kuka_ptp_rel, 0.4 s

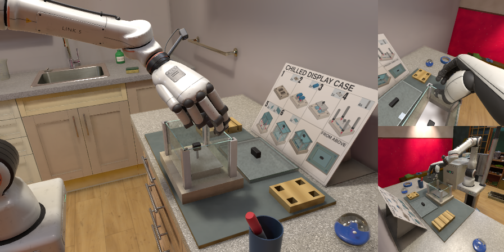R joints -1 -6 114 -68 62 101, 614 -130 1123, 44 -3 -90, 12 -99 9, 25, tips 21 44 176, 34 90 178, 9 90 178, -14 58 89, -31 56 81. Torso joints 483. Base. Camera 333 -742 1430, 29 86 -42, 94 -35 -6

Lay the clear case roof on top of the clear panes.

PTP_REL {A1 2.99, A2 3.24, A3 -2.99, A4 9.43, A5 -13.35, A6 -14.83}
GRIP(28.0)
SET_index({index_x -0.1, index_y 0.9, index_z 0.1})
SET_middle({middle_x 0.0, middle_y 1.0, middle_z 0.3})
SET_ring({ring_x 0.0, ring_y -0.4, ring_z 1.2})
SET_little({little_x -0.3, little_y -0.4, little_z 2.2})
